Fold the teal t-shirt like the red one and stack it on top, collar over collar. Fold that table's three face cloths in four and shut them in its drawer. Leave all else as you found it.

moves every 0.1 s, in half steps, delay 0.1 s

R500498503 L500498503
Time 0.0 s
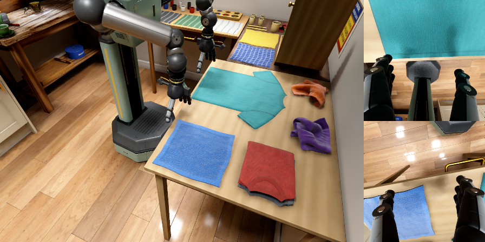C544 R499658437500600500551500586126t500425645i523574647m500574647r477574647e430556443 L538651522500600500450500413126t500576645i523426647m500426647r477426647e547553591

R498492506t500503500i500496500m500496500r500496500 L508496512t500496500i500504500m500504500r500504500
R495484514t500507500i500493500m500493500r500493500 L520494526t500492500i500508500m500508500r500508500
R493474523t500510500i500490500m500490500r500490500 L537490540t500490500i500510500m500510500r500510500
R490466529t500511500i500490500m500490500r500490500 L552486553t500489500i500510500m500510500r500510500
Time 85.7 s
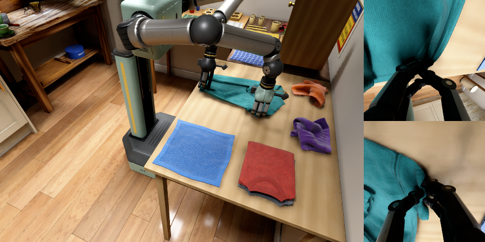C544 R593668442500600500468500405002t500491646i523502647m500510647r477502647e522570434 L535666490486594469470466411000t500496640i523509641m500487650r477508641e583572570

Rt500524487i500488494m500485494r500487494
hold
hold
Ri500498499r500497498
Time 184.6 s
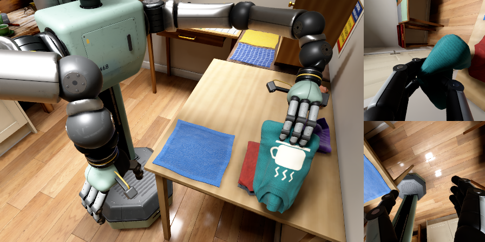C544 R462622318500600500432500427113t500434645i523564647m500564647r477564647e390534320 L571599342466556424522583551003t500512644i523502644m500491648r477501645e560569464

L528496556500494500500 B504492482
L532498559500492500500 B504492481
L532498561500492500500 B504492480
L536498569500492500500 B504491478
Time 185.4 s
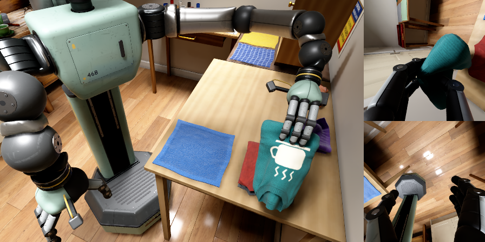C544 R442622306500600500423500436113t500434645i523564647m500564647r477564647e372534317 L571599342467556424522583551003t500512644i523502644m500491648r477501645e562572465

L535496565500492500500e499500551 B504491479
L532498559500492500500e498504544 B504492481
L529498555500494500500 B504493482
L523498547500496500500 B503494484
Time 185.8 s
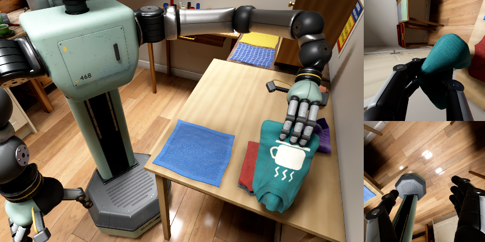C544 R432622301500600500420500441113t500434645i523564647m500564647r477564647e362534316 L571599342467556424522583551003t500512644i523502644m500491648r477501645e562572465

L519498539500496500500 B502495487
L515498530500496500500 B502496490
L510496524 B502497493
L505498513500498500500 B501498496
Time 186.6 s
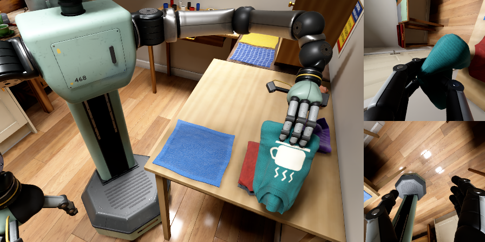C544 R425622298500600500417500444113t500434645i523564647m500564647r477564647e355534316 L571599342466556424522583551003t500512644i523502644m500491648r477501645e561573464

L497498501
hold
hold
hold
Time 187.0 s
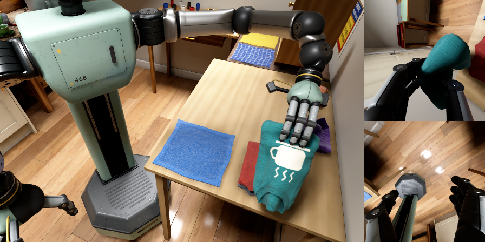C544 R425622298500600500417500444113t500434645i523564647m500564647r477564647e355534316 L571599341466556424522583551003t500512644i523502644m500491648r477501645e561573464

hold
hold
hold
hold
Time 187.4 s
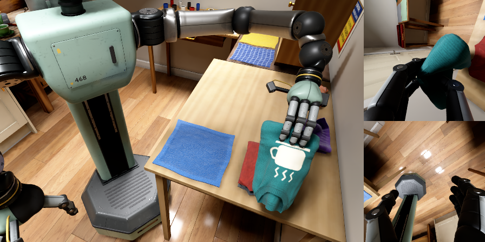C544 R425622298500600500417500444113t500434645i523564647m500564647r477564647e355534316 L571599342466556424522583551003t500512644i523502644m500491648r477501645e561573464

hold
hold
hold
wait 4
L496500499507500497500
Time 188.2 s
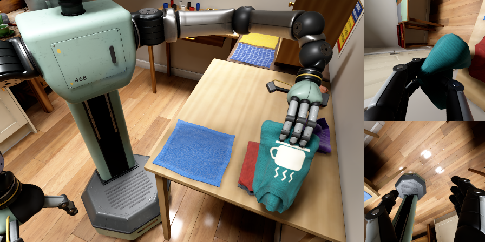C544 R425622298500600500417500444113t500434645i523564647m500564647r477564647e355534316 L571599342466556424522583551003t500512644i523502644m500491648r477501645e561573464

L495502497513500495500
L494502491518500491500
L491506489525500488500
L489506488528500487500
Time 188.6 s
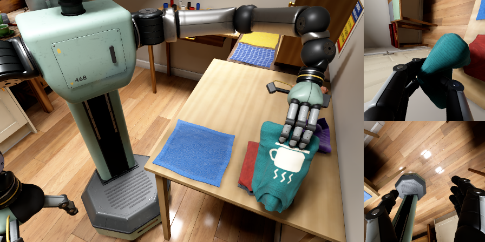C544 R425622299500600500417500444113t500434645i523564647m500564647r477564647e355534316 L570600340469565431526576559003t500513644i523502644m500491648r477501645e561570459

L491506489528500487500e491454434
L492506490528500487500e486446438
L492504490528500487500e481444434
L490506491528500487500e476446431
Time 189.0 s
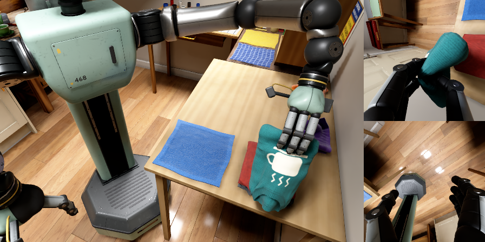C544 R425622298500600500417500444113t500434645i523564647m500564647r477564647e355534316 L569603338476581446533559574003t500513644i523502644m500492648r477501645e560560446

L491506489528500487500e470448429
L491508489528500487500e465448423
L491508489526500486500e460450420
L491508489526500486500e453456415
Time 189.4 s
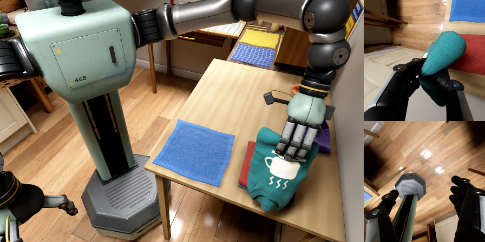C544 R425622298500600500417500444113t500434645i523564647m500564647r477564647e355534316 L568605336483592464537539584003t500513644i523502644m500492648r477501645e554549432

L492508490528500487500e442462410
L492508490528502487500e434466405
L491510489528502487500e426478402
L490510491528500487500e416492395
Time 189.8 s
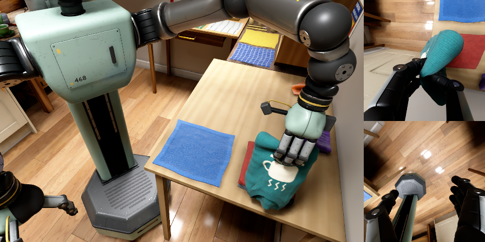C544 R425622298500600500417500444113t500434645i523564647m500564647r477564647e355534316 L567607333492598484541518590003t500513644i523502644m500492648r477501645e543540415

L491510492526500486500e410508394
L492508494522500488500e420516415
L493504500513500492500e446518440
L497500505506500494500
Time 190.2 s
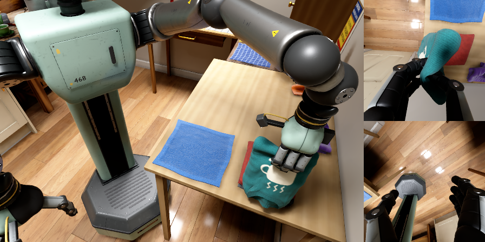C544 R425622298500600500417500444113t500434645i523564647m500564647r477564647e355534316 L566609331501600501541499591003t500513644i523502644m500492648r477501645e526539395

hold
hold
L498502506
hold
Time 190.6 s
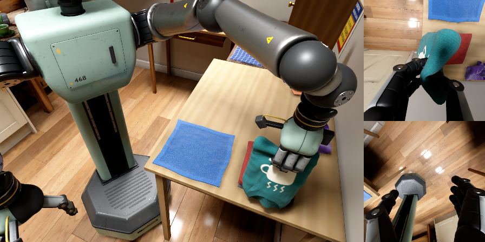C544 R425622298500600500417500444113t500434645i523564647m500564647r477564647e355534316 L566608331502600503541497591003t500513644i523502644m500492648r477501645e523541392

hold
hold
hold
L498502506
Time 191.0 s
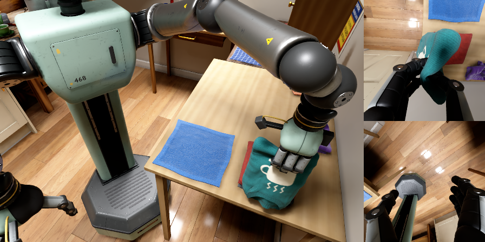C544 R425622298500600500417500444113t500434645i523564647m500564647r477564647e355534316 L566609331502600503541497591003t500513644i523502644m500492648r477501645e523541392

hold
hold
hold
hold
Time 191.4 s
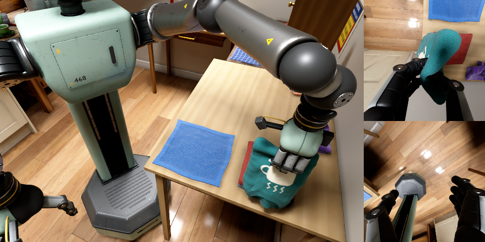C544 R425622298500600500417500444113t500434645i523564647m500564647r477564647e355534316 L566609331502600503541497591003t500513644i523502644m500492648r477501645e523541392

hold
hold
hold
hold
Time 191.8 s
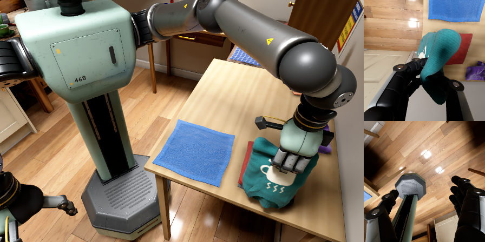C544 R425622298500600500417500444113t500434645i523564647m500564647r477564647e355534316 L566609331502600503541497591003t500513644i523502644m500492648r477501645e523541392

hold
hold
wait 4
L495496511504506498500
L490492518508512496500
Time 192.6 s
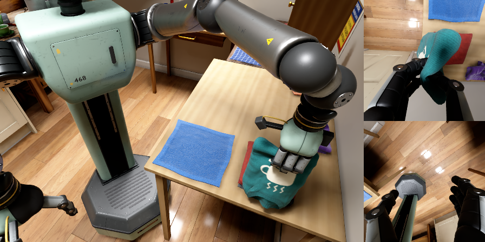C544 R425622298500600500417500444113t500434645i523564647m500564647r477564647e355534316 L566609331502600503542496591003t500513644i523502644m500492648r477501645e523541392

L485490526510518492500
L483488532514524490500
L484488535515526488500
L485490533515524488500
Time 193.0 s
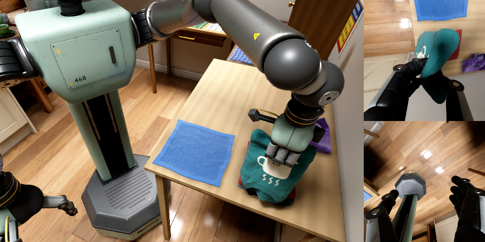C544 R425622298500600500417500444113t500434645i523564647m500564647r477564647e355534316 L563607336510599511554485583003t500513644i523502644m500492648r477501645e522536394

L487490534515524488500
L487492534517526490500e482474509
L485494536514526490500e484470509
L484494535515524488500
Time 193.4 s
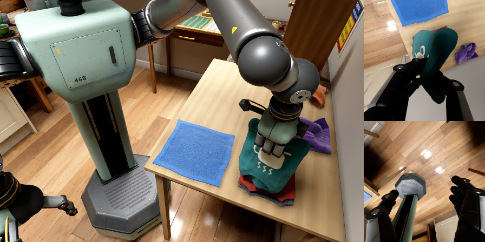C544 R425622298500600500417500444113t500434645i523564647m500564647r477564647e355534316 L561605343521596520567471568003t500513644i523502644m500492648r477501645e520528398

L485494533513522485500
L486498532512522482500e481472511
L489498531512520479500e478472512
L486498532512520479500
